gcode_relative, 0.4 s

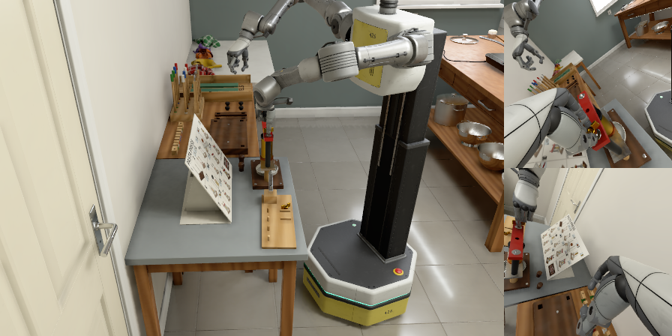R 497 -421 372, 0 0 -100, 91 42 0, 20, tips 16 26 122, 17 76 123, 7 47 80, -11 43 71. L 514 -40 259, -1 -1 -100, 33 94 -2, 3, tips 16 -37 134, 17 -65 136, 7 -48 68, -11 -47 60. Base. Camera 1132 1392 1007, -31 -80 -51, -93 36 0

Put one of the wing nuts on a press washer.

T1 G91 G1 X0.0 Y0.0 Z0.0 A0.0 B0.0 C0.0 S19.7
T2 G91 G1 X0.5 Y-0.7 Z-2.5 A0.1 B0.1 C-14.3 S0.0
